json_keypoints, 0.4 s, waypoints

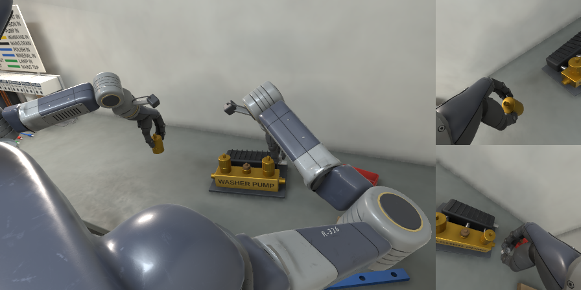R 602 -86 159, 1 0 -100, 100 0 1, 9, tips 15 33 124, 24 56 126, 7 58 125, -9 41 58, -21 41 52. L 511 285 178, 0 0 -100, -97 -26 0, 31, tips 16 -24 124, 24 -70 125, 6 -70 125, -11 -43 56, -22 -42 51. Base. Camera -1 -333 594, 69 51 -51, 54 -84 -11
{"right": {"points": [601.3, -86.0, 278.7, 587.6, -85.9, 158.7, 616.7, -86.0, 158.8], "thumb": [15.3, 33.3, 124.2], "index": [24.2, 56.5, 125.9], "middle": [6.5, 58.3, 125.0], "ring": [-9.5, 40.9, 57.5], "little": [-21.3, 40.5, 52.3]}, "left": {"points": [510.6, 285.4, 297.9, 486.6, 278.4, 177.8, 535.4, 291.4, 177.9], "thumb": [15.7, -24.5, 124.4], "index": [24.3, -70.4, 125.3], "middle": [6.0, -69.7, 125.3], "ring": [-10.5, -43.2, 55.7], "little": [-22.0, -42.2, 50.7]}, "base": [0.0, 0.0, 0.000]}

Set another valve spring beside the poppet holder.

{"right": {"points": [586.0, -183.4, 259.6, 576.2, -182.0, 139.6, 596.0, -184.3, 139.6], "thumb": [16.1, 42.0, 121.7], "index": [22.9, 51.1, 124.0], "middle": [6.3, 54.6, 123.4], "ring": [-9.5, 41.1, 57.0], "little": [-21.1, 40.8, 51.6]}, "left": {"points": [510.2, 286.4, 298.4, 493.6, 281.3, 178.3, 527.8, 290.6, 178.4], "thumb": [16.9, -37.2, 121.4], "index": [23.4, -64.5, 123.5], "middle": [6.0, -63.6, 123.3], "ring": [-10.7, -42.9, 55.7], "little": [-21.3, -41.3, 51.4]}, "base": [-0.1, 0.0, 0.000]}
